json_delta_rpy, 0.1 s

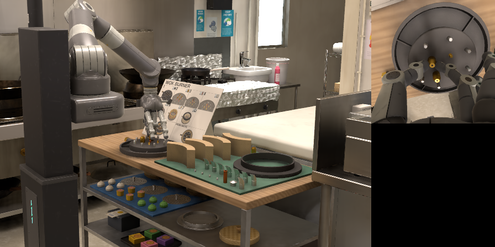R 496 306 74, -2 -6 -100, -21 -98 6, 12, tips 0 -21 175, 30 107 170, 0 14 176, -30 107 170. Camera -744 -1750 632, 56 80 -21, 82 -57 1

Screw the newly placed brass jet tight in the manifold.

{"arm": {"position": {"x": 0.3, "y": -0.1, "z": -0.2}, "rotation": {"roll": 0.0, "pitch": -0.1, "yaw": -12.4}, "grip": 0.00, "thumb": {"thumb_x": 0.0, "thumb_y": 1.0, "thumb_z": -0.1}, "ring": {"ring_x": 0.0, "ring_y": 1.6, "ring_z": -0.4}}}
